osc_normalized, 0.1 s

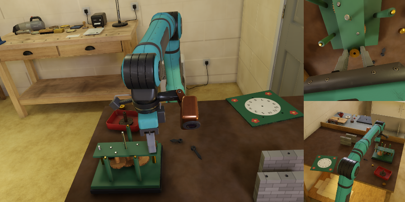R 832 20 1004, 0 0 -100, -97 -24 0, 32. Base. Camera 1335 164 1453, -83 -21 -51, -19 98 -10

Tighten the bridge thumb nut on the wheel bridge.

[0.000, 0.000, -0.006, 0.003, 0.000, 0.311, 0.74, 0.000, 0.000, 0.000]
